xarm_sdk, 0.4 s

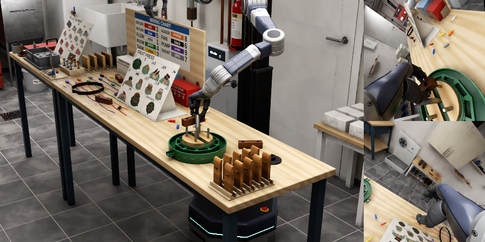R 493 26 535, 0 0 -100, 100 0 0, 41, tips 15 19 124, 24 75 125, 6 75 125, -10 40 66, -21 39 60. L 501 370 147, 21 -1 -98, -2 100 -1, 20, tips 15 -30 124, 23 -65 125, 6 -65 125, -10 -42 56, -22 -42 51. Base. Camera 1703 2141 979, -50 -79 -37, -84 54 -1
right.set_servo_cartesian([492.6, 25.6, 535.3, -179.8, 0.1, 90.0])
right.set_gripper_position(367)
right.move_thumb(15.1, 18.7, 124.3)
right.move_index(24.1, 74.9, 125.4)
right.move_middle(6.0, 75.3, 125.1)
right.move_ring(-10.0, 40.3, 66.2)
right.move_little(-21.4, 39.2, 59.7)
left.set_servo_cartesian([501.5, 370.3, 146.9, -179.4, 11.8, -178.9])
left.set_gripper_position(181)
left.move_thumb(15.2, -29.6, 123.9)
left.move_index(23.1, -65.1, 124.9)
left.move_middle(6.0, -65.1, 124.8)
left.move_ring(-10.0, -42.0, 56.0)
left.move_little(-22.0, -42.1, 50.6)
base.move(0.0, 0.0, 0.0)

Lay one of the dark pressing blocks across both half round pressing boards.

right.set_servo_cartesian([491.8, 26.0, 535.6, -179.8, 0.1, 90.0])
right.set_gripper_position(369)
right.move_thumb(15.2, 18.5, 124.3)
right.move_index(24.1, 75.0, 125.4)
right.move_middle(6.0, 75.5, 125.1)
right.move_ring(-10.0, 40.7, 66.2)
right.move_little(-21.3, 38.9, 59.9)
left.set_servo_cartesian([501.6, 370.6, 139.7, -179.6, 12.7, -179.7])
left.set_gripper_position(50)
left.move_thumb(17.2, -52.4, 116.3)
left.move_index(22.1, -53.6, 121.3)
left.move_middle(5.5, -54.1, 120.1)
left.move_ring(-10.4, -41.5, 56.7)
left.move_little(-21.6, -42.2, 50.4)
base.move(-0.1, -0.1, 0.0)
